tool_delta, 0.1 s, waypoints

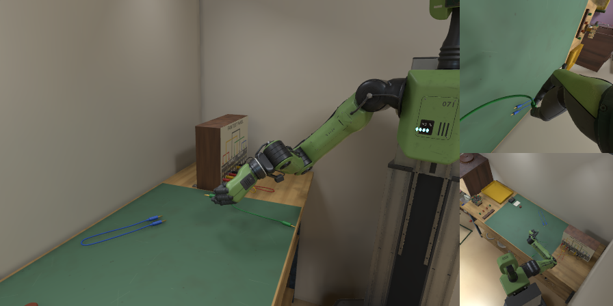R -39 363 771, -78 41 47, -33 37 -87, 0, tips 12 37 124, 16 59 125, 7 45 65, -10 42 58. Base. Camera 478, 0 28 96, 100 -1 0

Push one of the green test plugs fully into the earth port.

R509514454498505482501t501506499i501494498m500500499r500499500 B500500500
